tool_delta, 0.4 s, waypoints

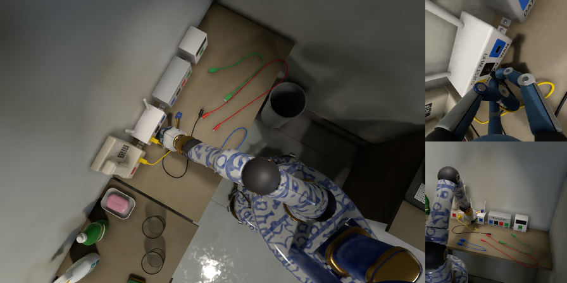R -200 1313 181, -52 78 34, 67 62 -42, 18, tips 0 29 102, 11 1 145, -11 1 145. Base. Camera 1360, -1 99 11, 100 1 0

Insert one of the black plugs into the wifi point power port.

R499493505500500500485t500499499i484498492m516499492 B500500500
